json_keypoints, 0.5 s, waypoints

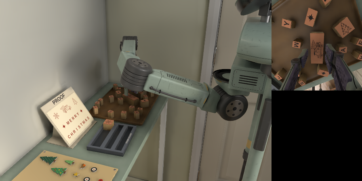R 704 -152 69, 0 0 -100, -39 -92 0, 42. Base. Camera 170 936 633, 38 -82 -42, -91 -42 0
{"arm": {"points": [704.2, -152.4, 189.0, 716.0, -123.4, 69.0, 691.6, -180.8, 68.9]}, "base": [0.0, 0.0, 0.000]}

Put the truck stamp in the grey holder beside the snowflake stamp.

{"arm": {"points": [704.0, -152.3, 160.3, 716.0, -123.6, 40.2, 691.7, -181.0, 40.3]}, "base": [0.1, 0.0, 0.000]}
